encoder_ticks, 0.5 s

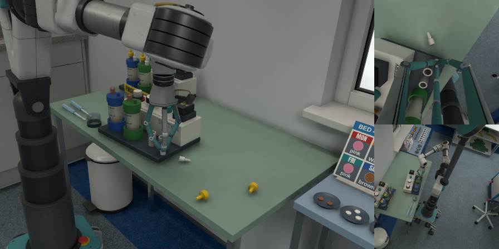R joints 89 79 -112 132 -107 73 53, 290 -283 847, -1 0 -100, -100 -4 1, 5, tips 0 -9 199, 7 5 200, -8 5 199. Torso joints 381. Base. Camera -241 -1096 1394, 55 72 -44, 80 -59 3
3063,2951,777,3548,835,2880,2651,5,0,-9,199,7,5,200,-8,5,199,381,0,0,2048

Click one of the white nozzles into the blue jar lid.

3118,2977,832,3584,913,2959,2640,0,0,2,195,-8,-5,194,5,-3,193,381,0,0,2048
